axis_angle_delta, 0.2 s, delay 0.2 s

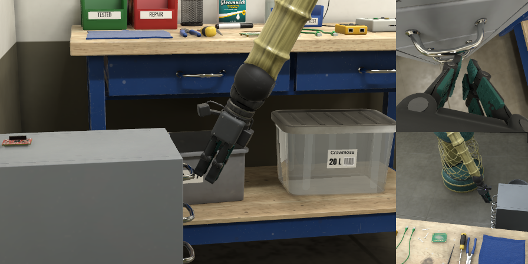R 852 -284 34, 42 13 -90, 28 -96 0, 14. Camera 57 896 456, 56 -80 -23, -82 -57 0

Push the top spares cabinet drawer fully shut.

position: -1.6 -1.6 1.4; rotation: 0.39 -0.89 -0.23 0.2; gripper: 1.4
